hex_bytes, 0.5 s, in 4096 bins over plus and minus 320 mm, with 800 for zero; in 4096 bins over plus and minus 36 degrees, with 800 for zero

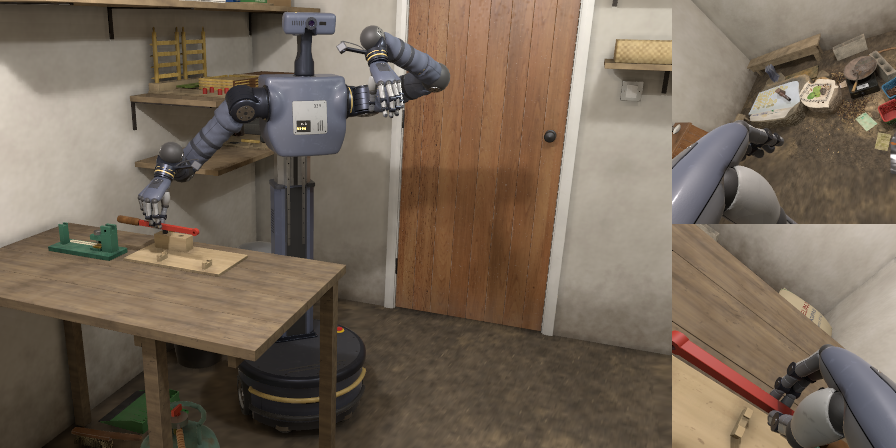R -526 594 1885, 0 100 0, -36 0 -93, 7, tips 16 35 124, 24 57 125, 7 57 126, -10 40 60, -21 40 54. L 127 242 1875, 0 100 0, -33 0 94, 96, tips 15 12 123, 21 -106 124, 4 -106 125, -13 -107 122, -28 -104 102. Base. Camera 1522, 0 30 95, 100 -2 0

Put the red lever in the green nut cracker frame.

548816758800800800FFF7F88008038008008008008008008018067F27FC8067F1800800800800800800000800800800800800800800800800800800800800800800800800800
